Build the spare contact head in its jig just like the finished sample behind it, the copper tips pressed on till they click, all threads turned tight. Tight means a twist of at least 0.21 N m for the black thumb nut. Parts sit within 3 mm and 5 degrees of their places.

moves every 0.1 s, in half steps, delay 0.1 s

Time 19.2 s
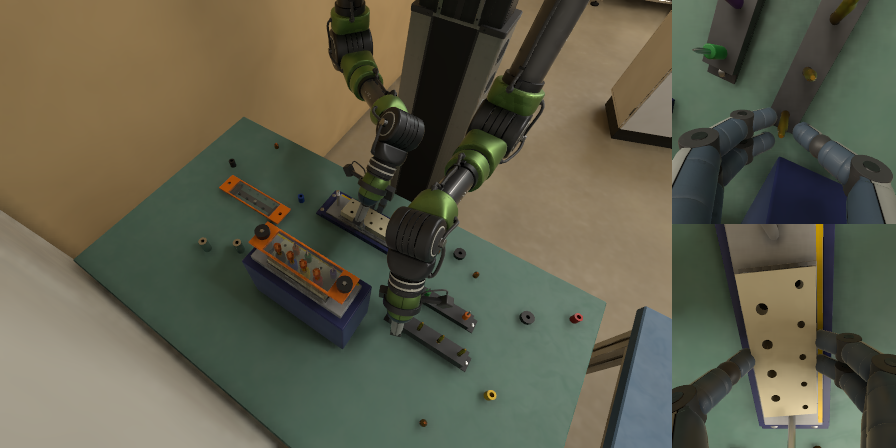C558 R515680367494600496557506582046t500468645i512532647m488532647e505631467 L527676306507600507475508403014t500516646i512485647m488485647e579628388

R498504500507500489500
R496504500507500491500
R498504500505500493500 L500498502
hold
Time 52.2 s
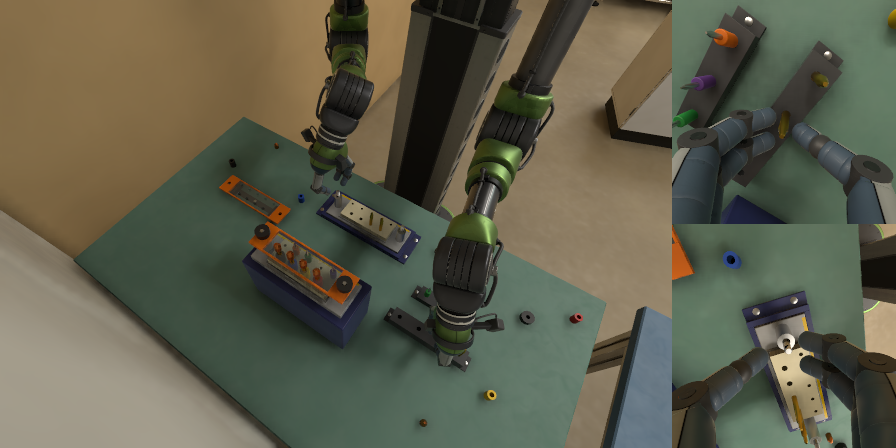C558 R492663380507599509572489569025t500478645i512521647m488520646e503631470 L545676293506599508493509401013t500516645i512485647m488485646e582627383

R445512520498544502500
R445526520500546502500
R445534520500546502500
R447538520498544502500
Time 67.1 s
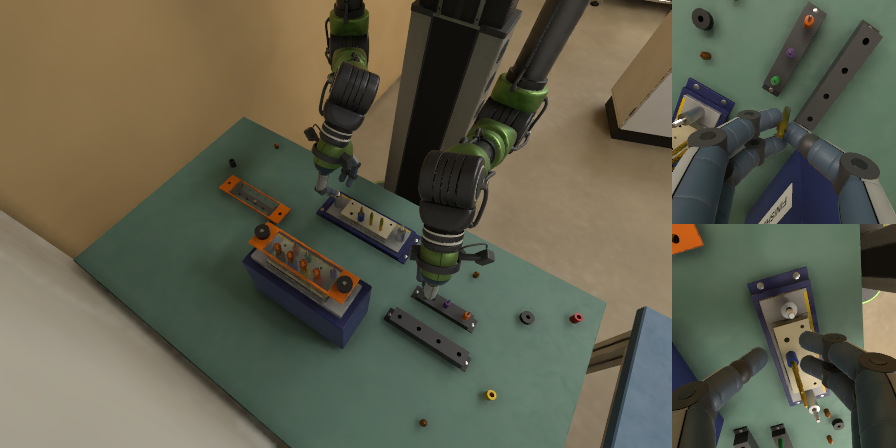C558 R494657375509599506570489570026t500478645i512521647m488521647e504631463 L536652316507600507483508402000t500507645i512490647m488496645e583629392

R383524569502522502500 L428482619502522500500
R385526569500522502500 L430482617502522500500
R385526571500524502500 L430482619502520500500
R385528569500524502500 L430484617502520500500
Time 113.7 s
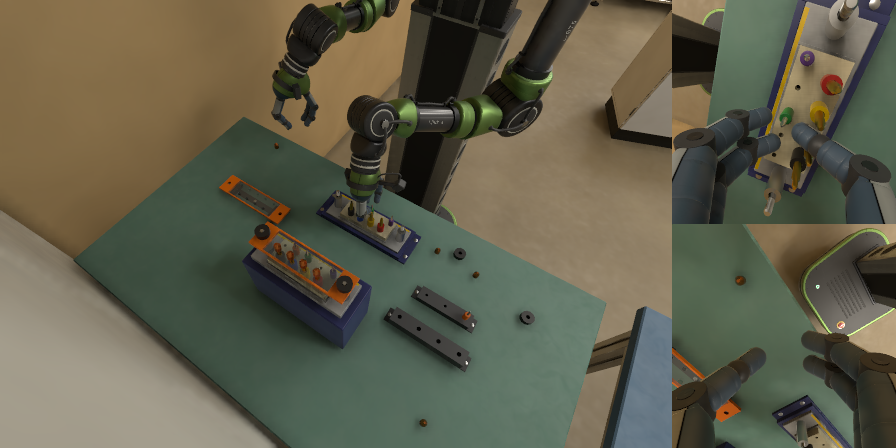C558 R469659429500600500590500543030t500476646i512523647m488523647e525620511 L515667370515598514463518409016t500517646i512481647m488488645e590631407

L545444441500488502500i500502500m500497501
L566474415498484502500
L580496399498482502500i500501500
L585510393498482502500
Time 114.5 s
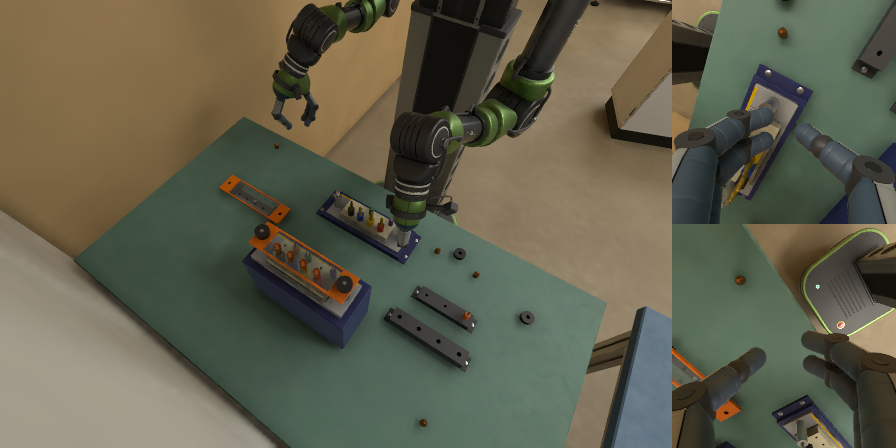C558 R469659429500600500590500543030t500476646i512523647m488523647e525620511 L534661344510598515478517404017t500518646i512483647m488484647e592631407

L585524389496480502500
L585526389496480502500
L585528389494480501500
L583534393494482501500
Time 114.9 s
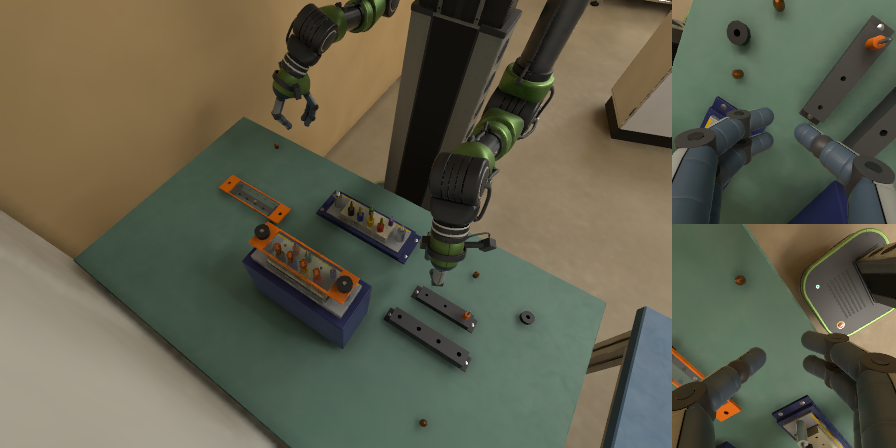C558 R469659429500600500590500543030t500476646i512523647m488523647e525620511 L547665325507599515489515402017t500518646i512483647m488484647e591631403

L576540400494482501500
L559548426496486502500
L538552452
L521552478
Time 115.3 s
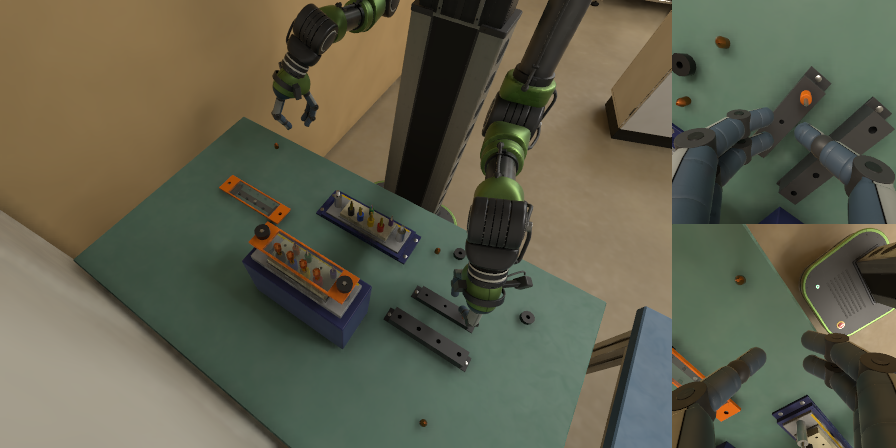C558 R469659429500600500590500543030t500476646i512523647m488523647e525620511 L559671309504599513499513401017t500518646i512483647m488484647e590630397

L509546491498498500500
L502532498
hold
hold
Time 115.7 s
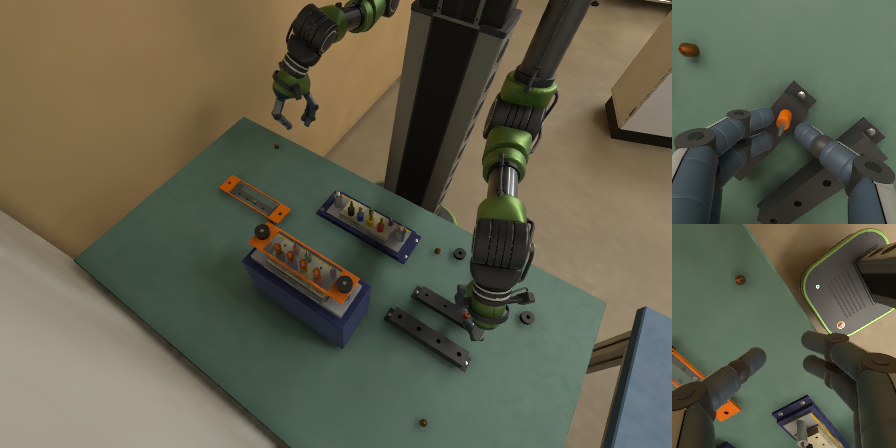C558 R469659429500600500590500543030t500476646i512523647m488523647e525620511 L562679305504599513501513401017t500518646i512483647m488484647e590630396

hold
hold
L500500502t500495500i500505500m500504500
L500502504m500505500
Lt500494500i500505500m500505500
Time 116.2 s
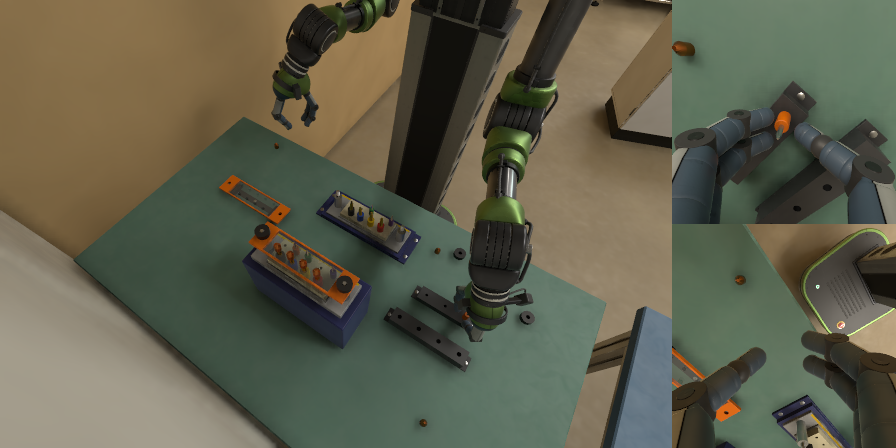C558 R469659429500600500590500543030t500476646i512523647m488523647e525620511 L562680305504599513501513401016t500517646i512484647m488485647e590630396

Lt500494500i500506500m500505500
Lt500494500m500505500
Lt500500499i500501500m500505500
Lt500498499i500503499m500501500
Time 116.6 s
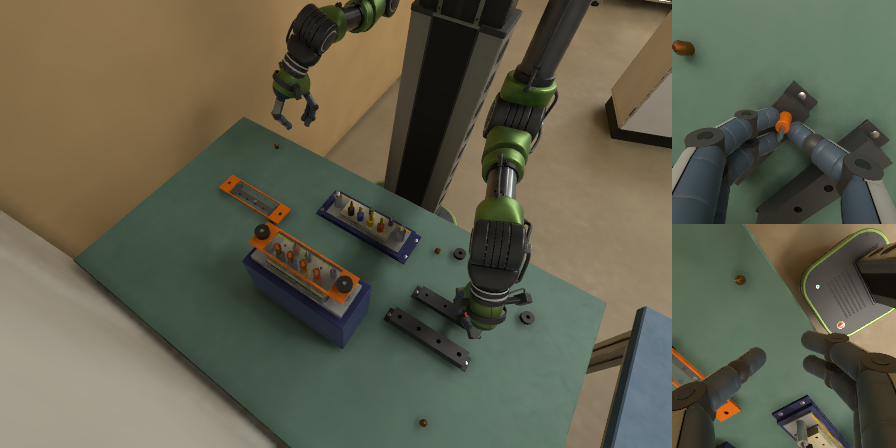C558 R469659429500600500590500543030t500476646i512523647m488523647e525620511 L562680306504599512501512401004t500511646i512488648m488491647e590630396

L502496502t500494498i500506498m500502499
L502474500t500491497i500508497m500504498
L502446502t500490496i500510496m500505497
L500422504
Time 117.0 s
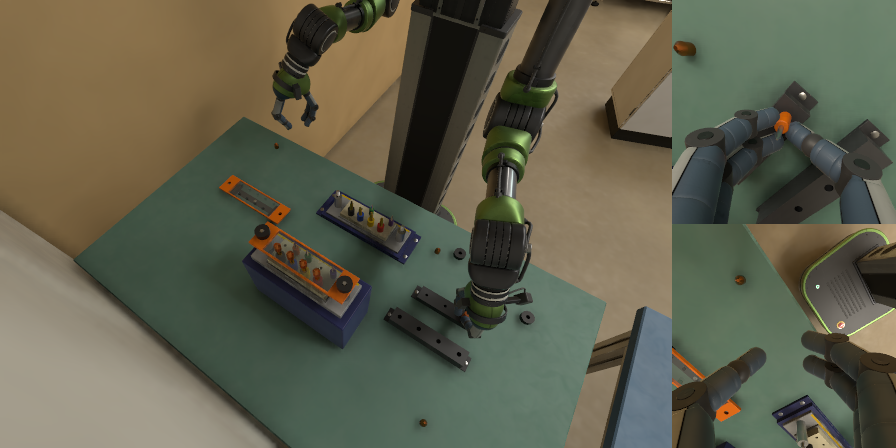C558 R469659429500600500590500543030t500476646i512523647m488523647e525620511 L562679306504599513501513401002t500509646i512488648m488494646e590630396

L493412511500502500500i500511496
L474420537500506500500
L450436565500510500500
L433456591500514500500
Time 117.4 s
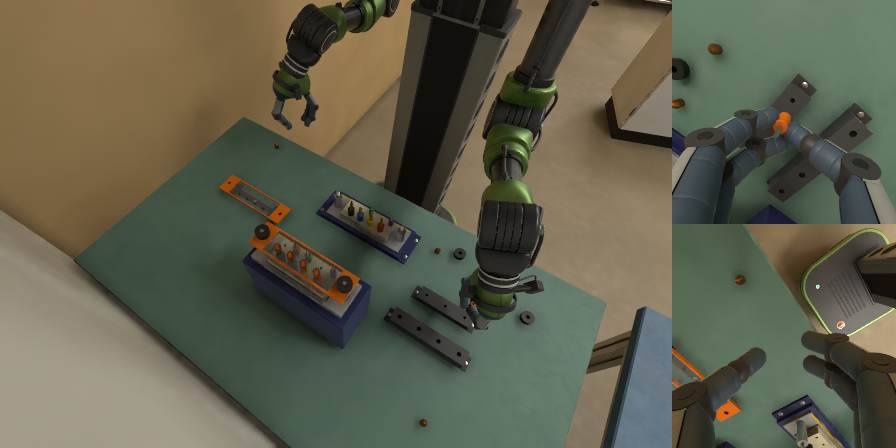C558 R469659429500600500590500543030t500476646i512523647m488523647e525620511 L560666307504599512500512401000t500508645i512487648m488497644e590630396

L421470606500518500500
L416478613502518500500
L414482615502518500500
L415486613502518500500
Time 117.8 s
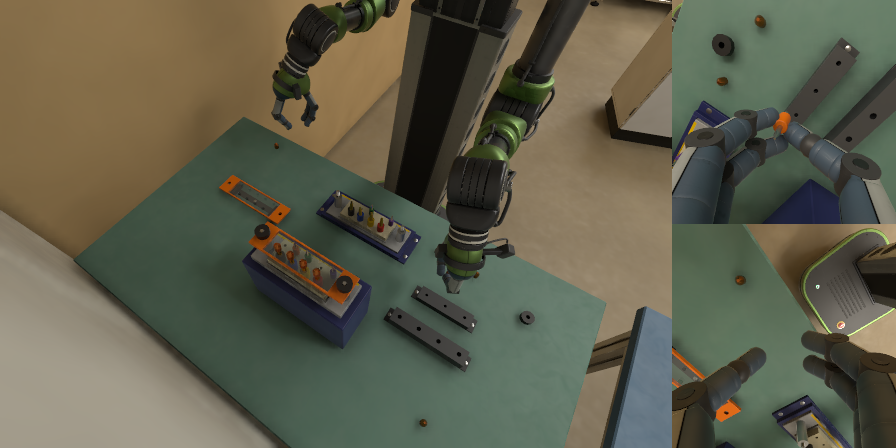C558 R469659429500600500590500543030t500476646i512523647m488523647e525620511 L548660323505599511491511401000t500508645i512487648m488497644e591631403

L415488613502518502500
L415486613502520502500i500512495
L414486615502520502500
L412486615502518500500
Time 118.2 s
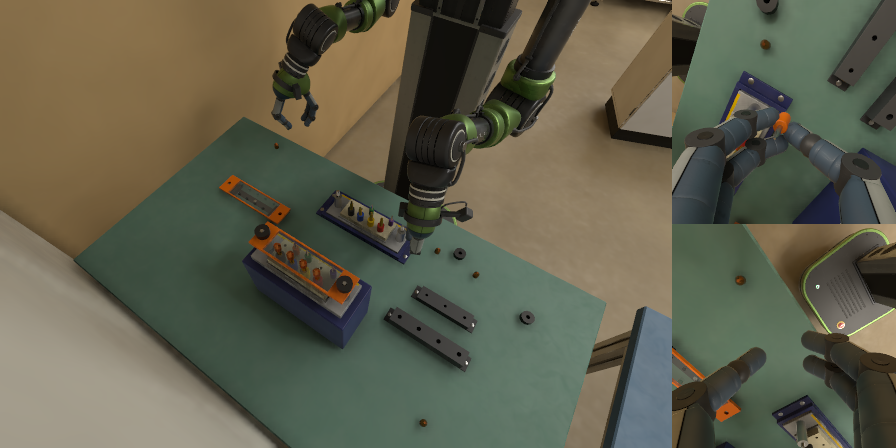C558 R469659429500600500590500543030t500476646i512523647m488523647e525620511 L534658342507599511481512403000t500508645i512487648m488497644e593631408

L412490615502518500500
L412496615502518500500
L415510609502518502500
L429536592502516502500
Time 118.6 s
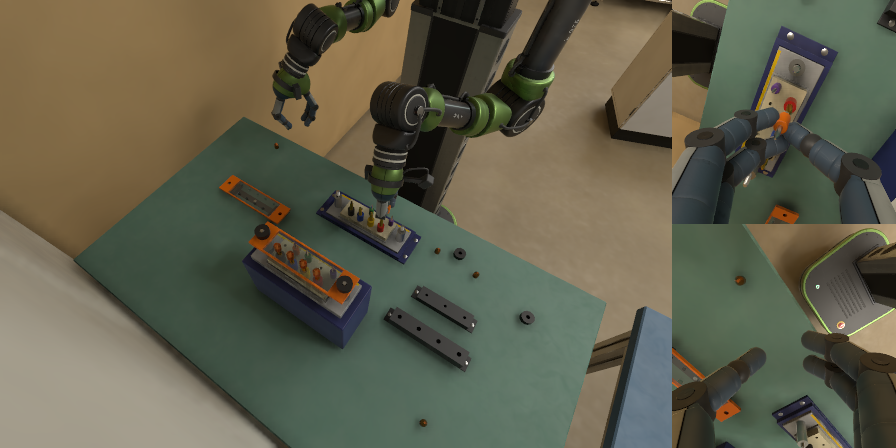C558 R469659429500600500590500543030t500476646i512523647m488523647e525620511 L520656361508599510470512405000t500508645i512488648m488497644e592631408

L448562570502512500500
L469576543
L486574520
L497552508500502502500
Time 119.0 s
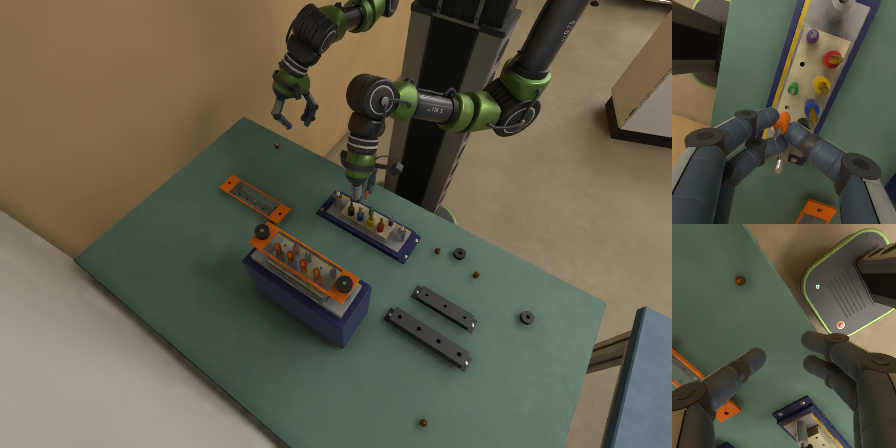C558 R469659429500600500590500543030t500476646i512523647m488523647e525620511 L510664374509599509463512408000t500508645i512488648m488497644e591631408

hold
L502510500
hold
hold
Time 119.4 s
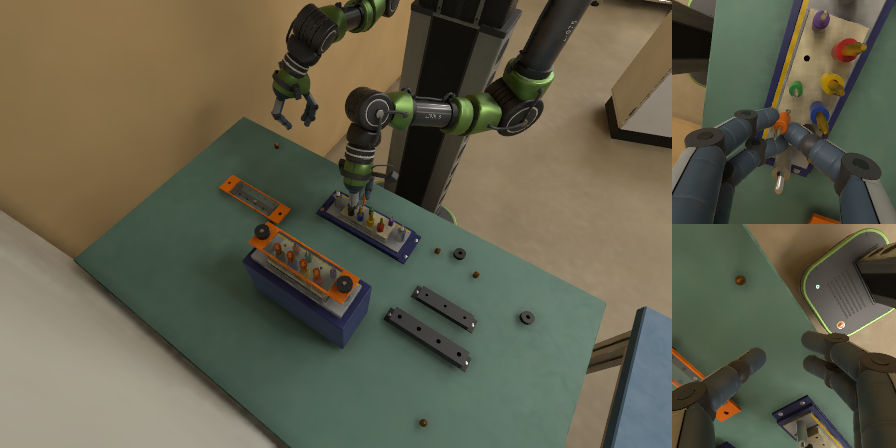C558 R469659429500600500590500543030t500476646i512523647m488523647e525620511 L509671375509599509462512408000t500508645i512488648m488497644e592631409

hold
L498500498504500496500
L496502496507500493500t500493497
L496504496507500493500
L498506498
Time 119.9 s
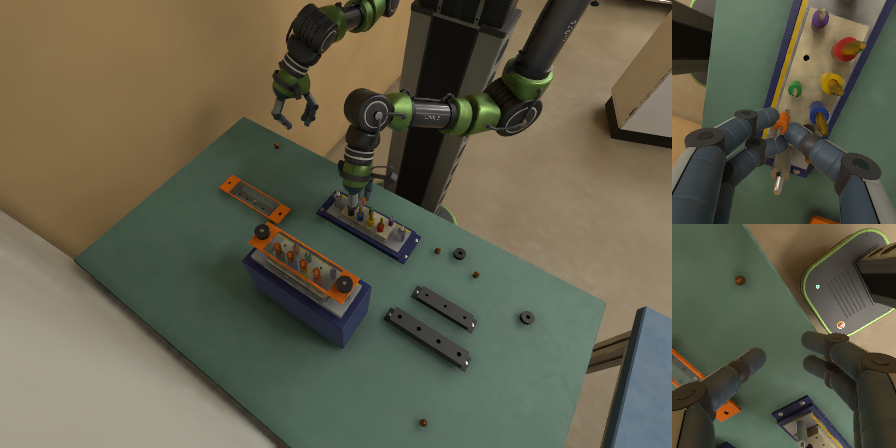C558 R469659429500600500590500543030t500476646i512523647m488523647e525620511 L509671374510599511462514408000t500508645i512488648m488497644e591631408

L500508500
L502510502
hold
L502504502
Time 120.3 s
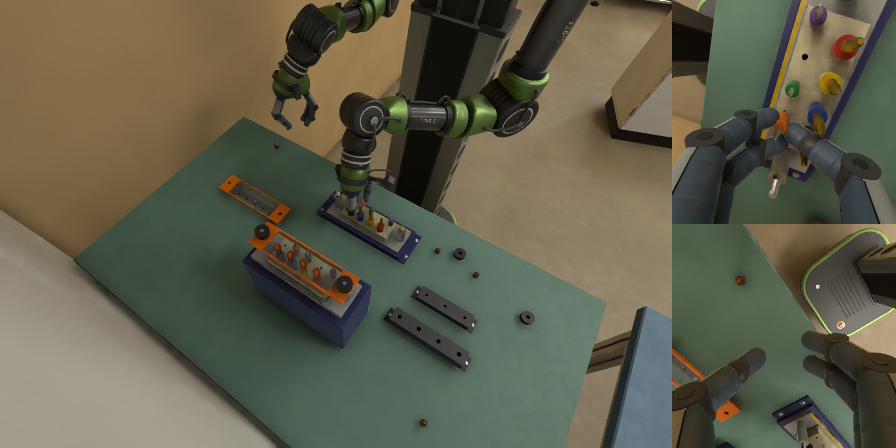C558 R469659429500600500590500543030t500476646i512523647m488523647e525620511 L509672374512598513463516409000t500508645i512488648m488497644e589631408

hold
hold
hold
L502504500t500493498i500513495
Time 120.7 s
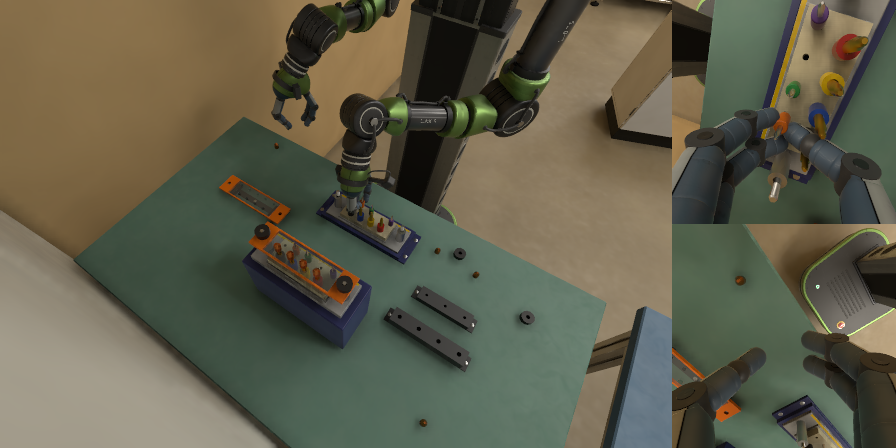C558 R469659429500600500590500543030t500476646i512523647m488523647e525620511 L509673374512598513463516409000t500508645i512488648m488497644e590631408

L502510500
L502514500
L502514500
L502510500
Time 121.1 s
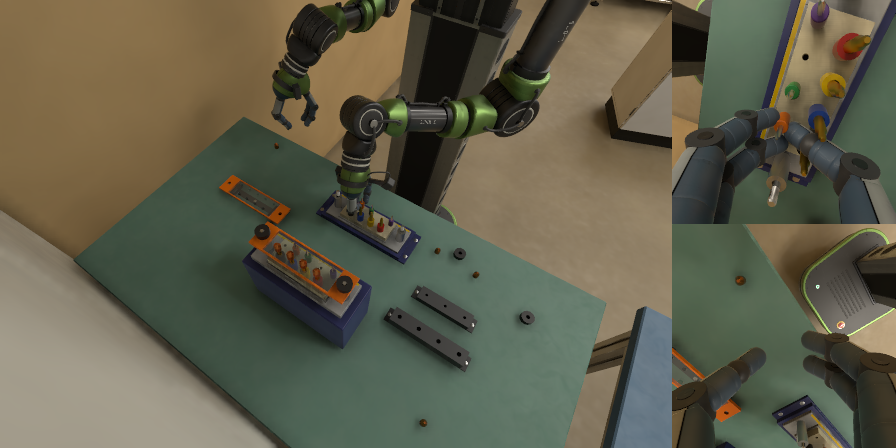C558 R469659429500600500590500543030t500476646i512523647m488523647e525620511 L509674374512598513463517409000t500509646i512488648m488497644e590631408

hold
hold
hold
L500500502
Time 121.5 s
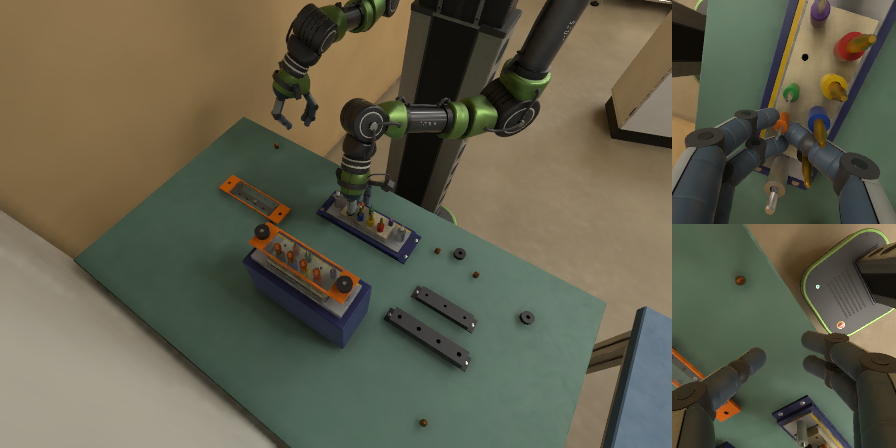C558 R469659429500600500590500543030t500476646i512523647m488523647e525620511 L509676374512598513463516409000t500509646i512488648m488497644e590631408

Lt500495498i500509497
Lt500499499i500503499
L502498502t500501500i500499500m500499500
Lt500502500i500498500m500497500
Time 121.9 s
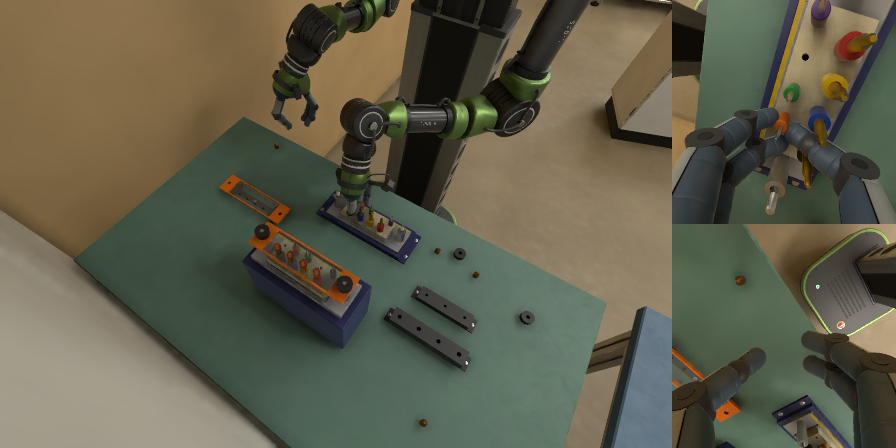C558 R469659429500600500590500543030t500476646i512523647m488523647e525620511 L509676374512598513463516409000t500509646i512487648m488497644e590631408

L502492502t500504500i500497499m500496500
L502470502t500505500i500496500m500494501
L500442502t500514500i500489499m500485502
L500416502t500520499i500483499m500478502
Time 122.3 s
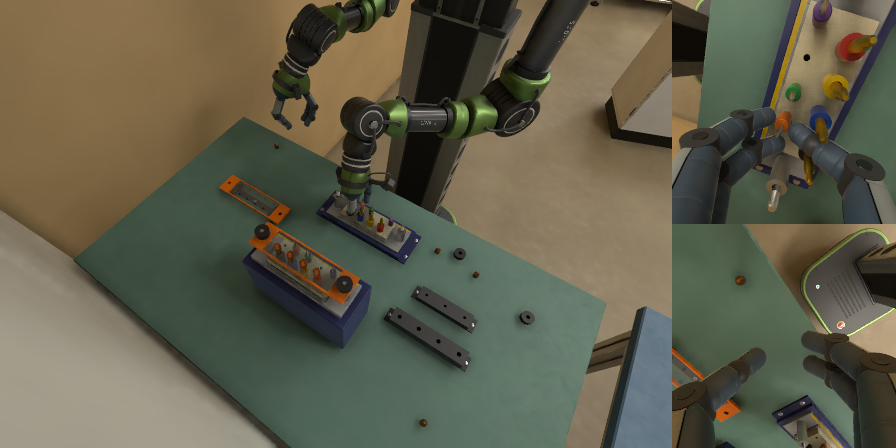C558 R469659429500600500590500543030t500476646i512523647m488523647e525620511 L509674374512598513463516409007t500513646i512484648m488494644e590631408

L492406503t500524500i500477499m500473502
L461426508500504502500t500519500m500477501
L426456514498506504500i500490500m500485500
L395490518496510504500
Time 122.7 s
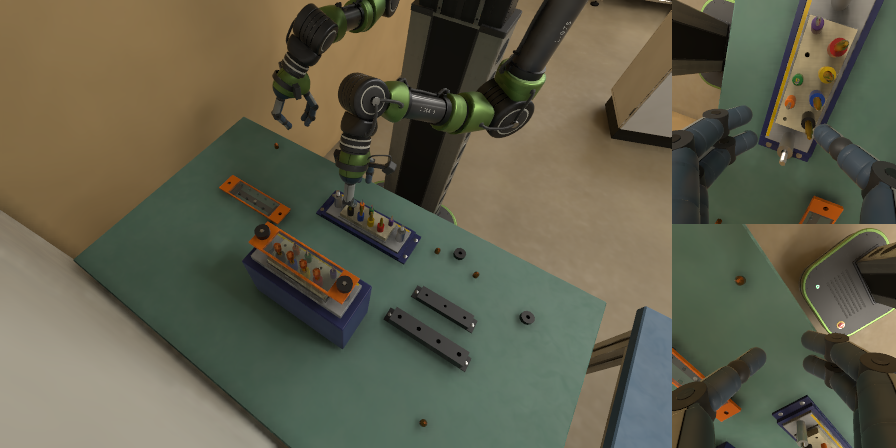C558 R469659429500600500590500543030t500476646i512523647m488523647e525620511 L505660375511599512462516409060t500539646i512461647m488464647e582630406

L377512522495510506500i500499500
L368526525495512506500
L364534527495512507500m500499500
L364538527495512509500
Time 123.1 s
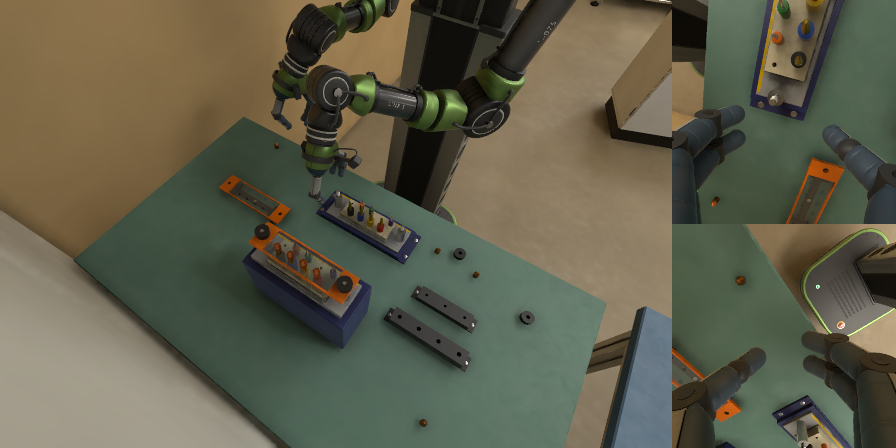C558 R469659429500600500590500543030t500476646i512523647m488523647e525620511 L488661378510599510457513411065t500542646i512459647m488460646e571628405

L366538525495512509500
L366540525495512509500
L366540525495512509500
L368546525495510509500
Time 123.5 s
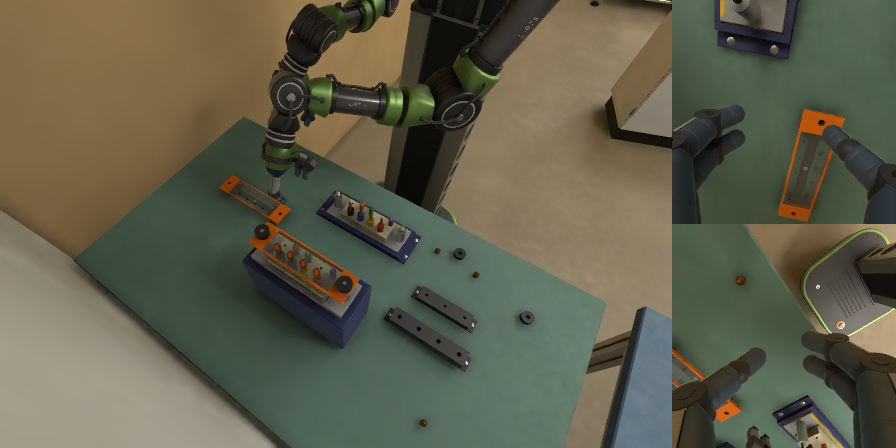C558 R469659429500600500590500543030t500476646i512523647m488523647e525620511 L465668382507600506450509414066t500542646i512459647m488459646e555622404

L376550524495510509500
L403554519497508508500
L434550515497506508500
L465534508
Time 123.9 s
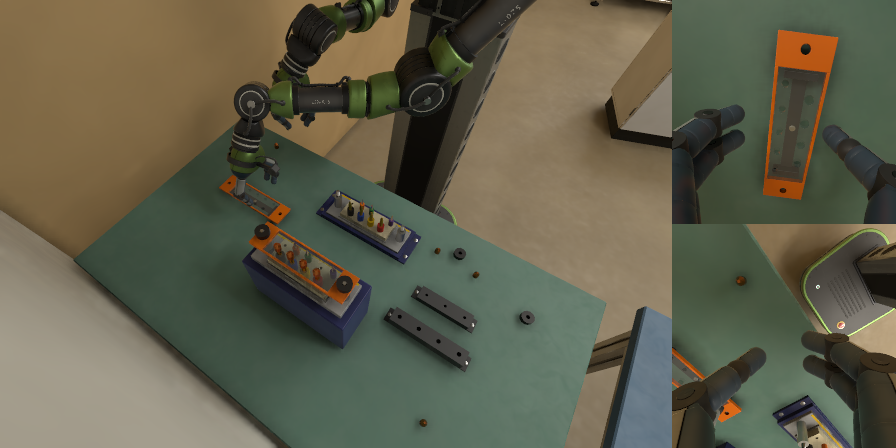C558 R468659429500600500590500543030t500476646i512523647m488523647e525620511 L444676386504600503445505417066t500542646i512459647m488459646e538612405

L488518503500502504500
L498506500
R504498500
L502498500
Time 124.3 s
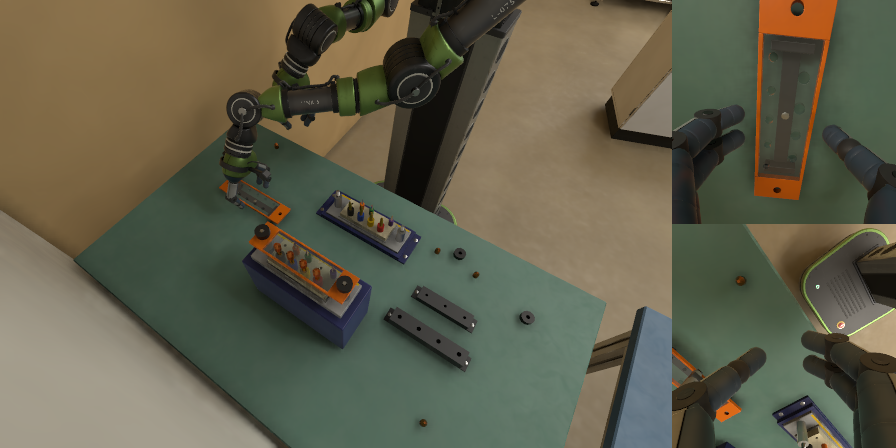C558 R469659429500600500590500543030t500476646i512523647m488523647e525620511 L440680387502600503444503417066t500542646i512459647m488459646e533608405

hold
L504504500
L504514502
L504522502
L504524502
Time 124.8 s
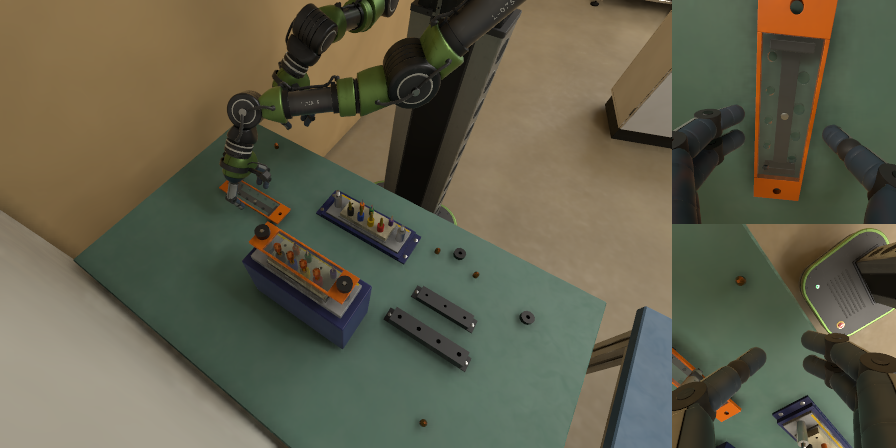C558 R469659429500600500590500543030t500476646i512523647m488523647e525620511 L439681387502600503444503417066t500542646i512459647m488459646e533608405

L502518500
hold
L502504500
hold
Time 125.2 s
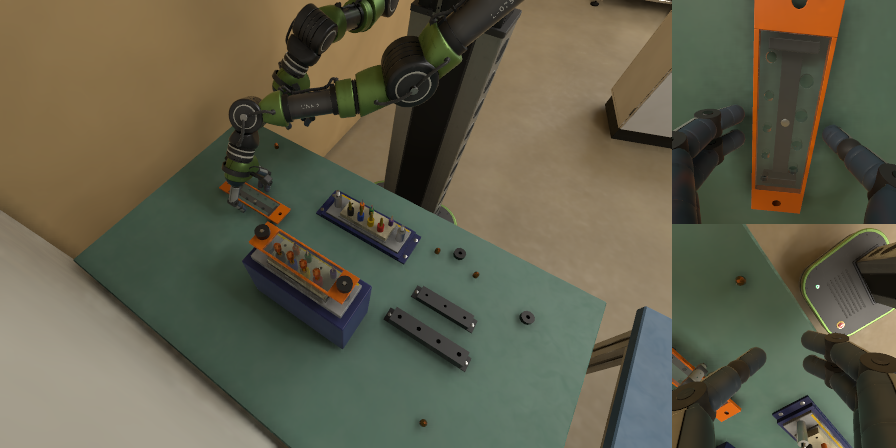C558 R469659429500600500590500543030t500476646i512523647m488523647e525620511 L439685387502600503444503417066t500542646i512459647m488459646e532607405

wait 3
Lt500499500i500501500m500501500
L504500500t500495500i500505500m500505500
L504500498500502502500
Lt500495500i500505500m500505500
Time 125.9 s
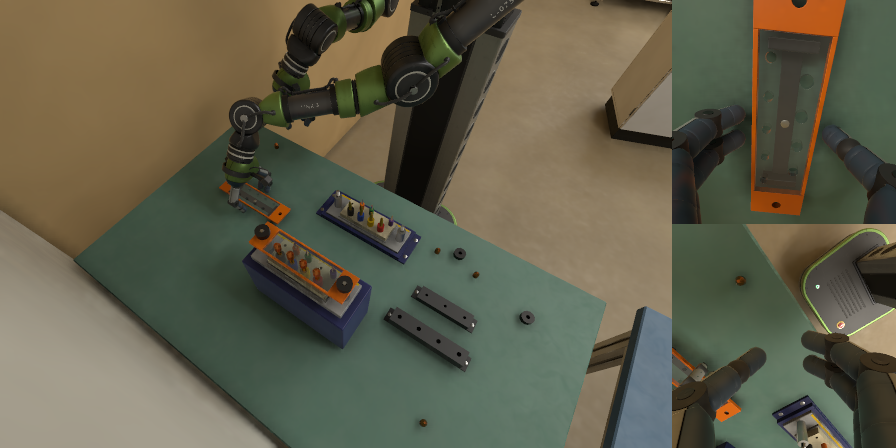C558 R469659429500600500590500543030t500476646i512523647m488523647e525620511 L440685387502600503444503417063t500541646i512460647m488460647e532607405

Lt500495500i500505500m500505500
Lt500494500i500505500m500505500
Lt500494500i500505500m500505500
Lt500497499i500502499m500502500
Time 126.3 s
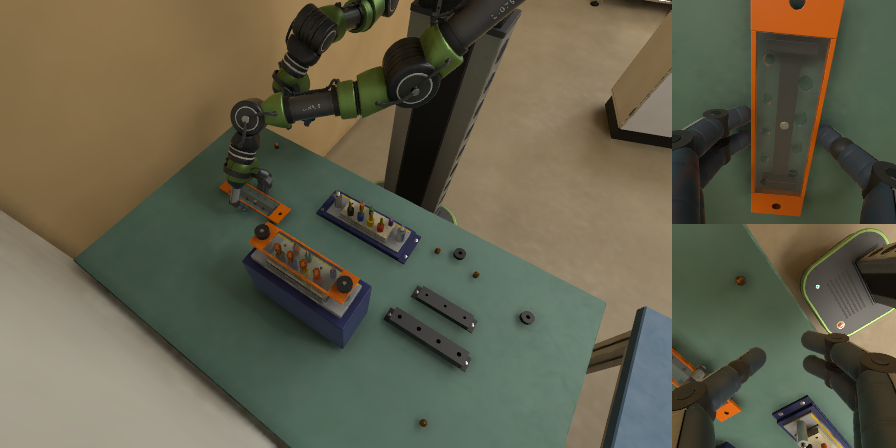C558 R469659429500600500590500543030t500476646i512523647m488523647e525620511 L440685387501600503443503418051t500534646i512466647m488466647e533608405

L502494500t500491498i500507499m500506499
L506476501t500486496i500511498m500511498
L514452498t500484495i500513497m500513497
L539432492t500484496i500514497m500513497
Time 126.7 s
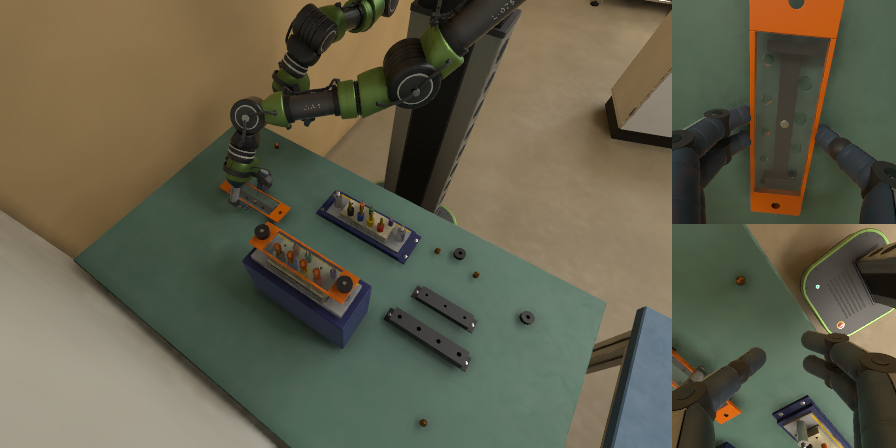C558 R469659429500600500590500543030t500476646i512523647m488523647e525620511 L440683387501600503443503418049t500533645i512466647m488466647e533608405

L570424484m500514497
L597430477
L616442473
L624456470
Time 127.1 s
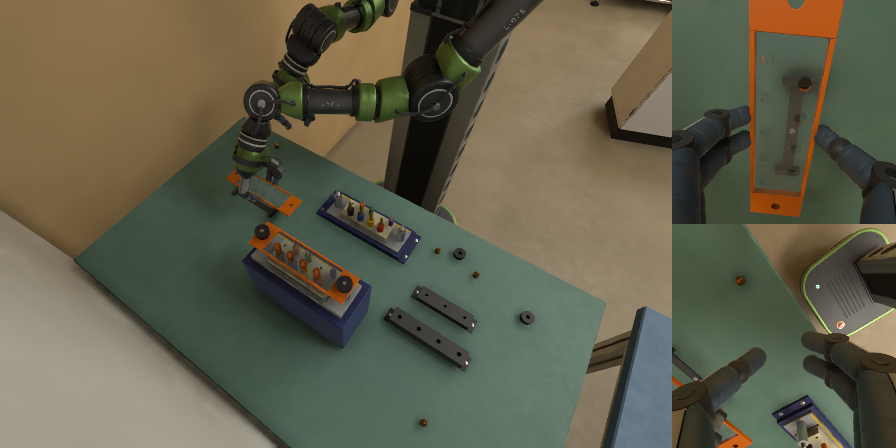C558 R469659429500600500590500543030t500476646i512523647m488523647e525620511 L453671383500600503443502418049t500532645i512467647m488467646e549619405

L628464468
L630470469
L633472467
L632472469
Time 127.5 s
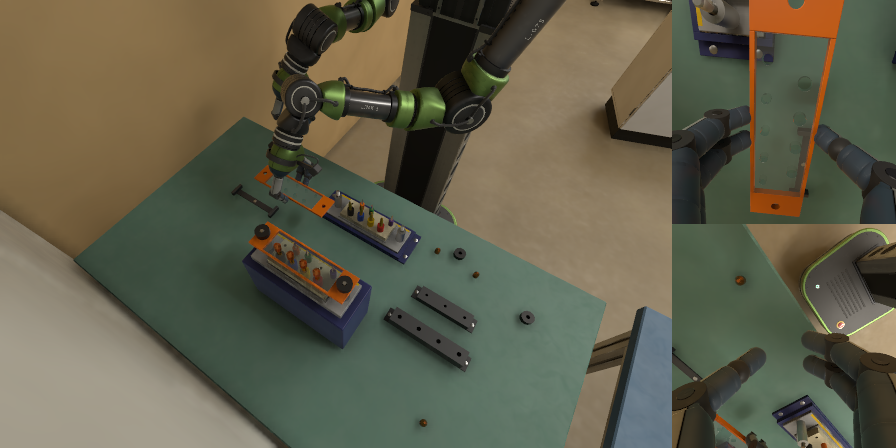C558 R469659429500600500590500543030t500476646i512523647m488523647e525620511 L471666378500600503443502418049t500532645i512467647m488467646e563626405

L630472469
L631472467
L630476469
L630486469
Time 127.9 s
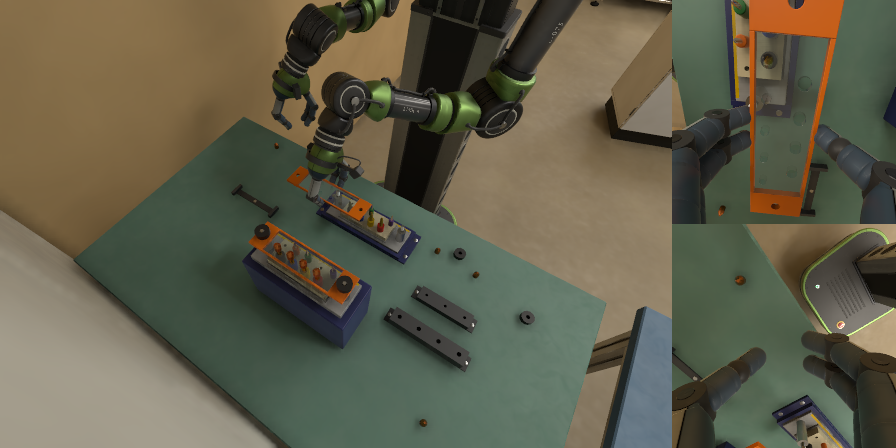C558 R469659429500600500590500543030t500476646i512523647m488523647e525620511 L493662373500600503443503418049t500532645i512467647m488467646e580630406

L622498470
L597516477
L566530485
L537528492
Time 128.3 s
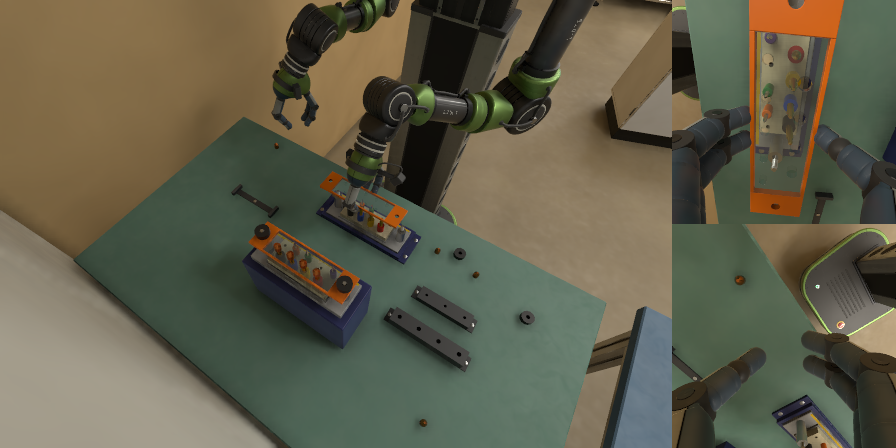C558 R469659429500600500590500543030t500476646i512523647m488523647e525620511 L511662368501600503443503418049t500532645i512467647m488467646e597631410

L517516496498498498500
hold
hold
hold
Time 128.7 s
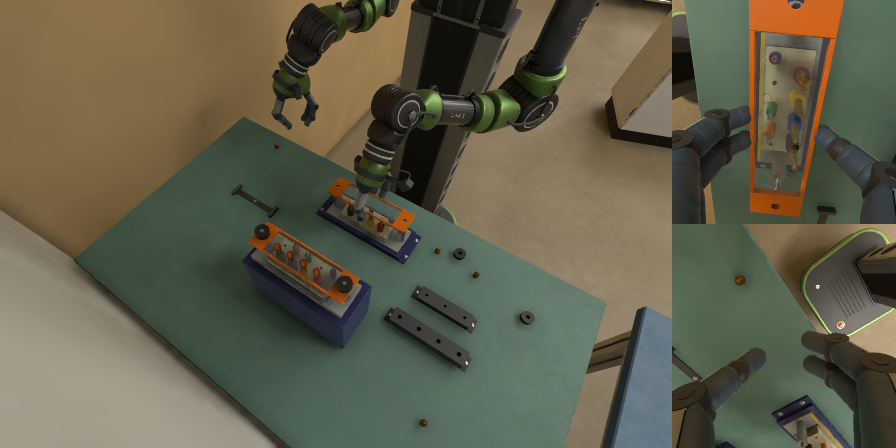C558 R469659429500600500590500543030t500476646i512523647m488523647e525620511 L514665367501600502444503418049t500532645i512467647m488467646e601631412

hold
L500502500502502500500
L500504500504502502500
L500508500
L500510500
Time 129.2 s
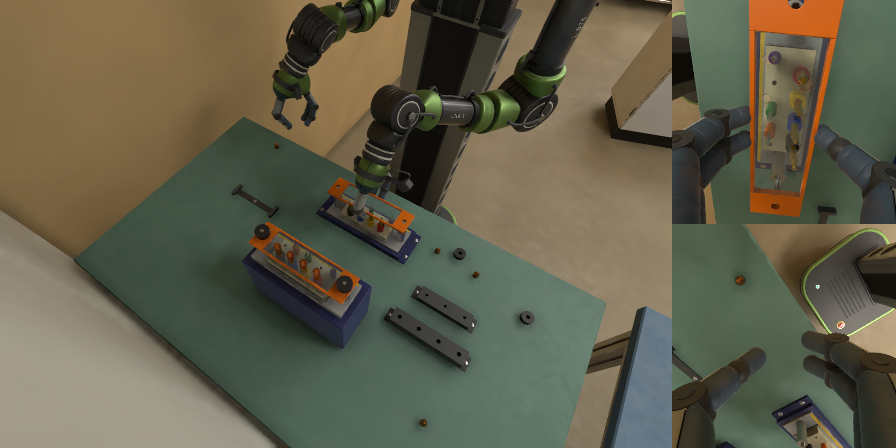C558 R469659429500600500590500543030t500476646i512523647m488523647e525620511 L514665367501600503443503418049t500532645i512467647m488467646e601631412

L502512500
L502512500
L502512500
L502512500
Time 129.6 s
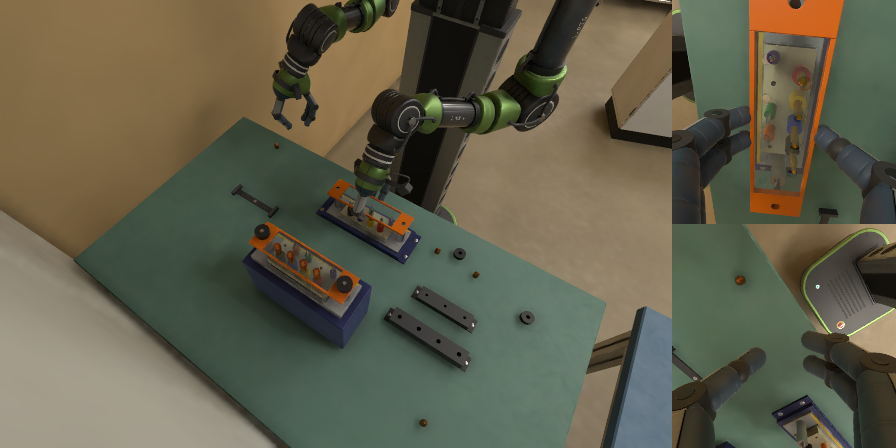C558 R469659429500600500590500543030t500476646i512523647m488523647e525620511 L514667367501600504443504418049t500532645i512467647m488467646e601631412

L500512500
L500512502
L500512502
L502514502
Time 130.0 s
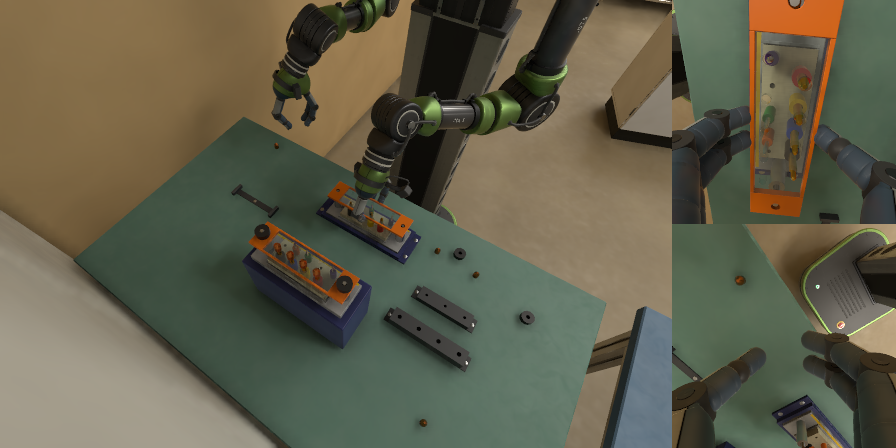C558 R469659429500600500590500543030t500476646i512523647m488523647e525620511 L514669367501600504443504418049t500532645i512467647m488467646e601631412

L502514500
L502512500
L502512500
L502512500
